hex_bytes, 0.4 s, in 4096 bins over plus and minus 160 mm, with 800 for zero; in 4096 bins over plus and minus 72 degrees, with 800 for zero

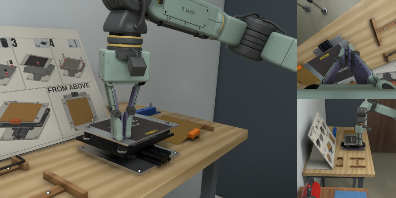R -43 175 530, -1 100 0, -93 -1 -36, 7. Base. Camera 259, 1 21 98, 100 -5 0

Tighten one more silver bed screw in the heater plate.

8137BD8018007FCDBCFFF800800800
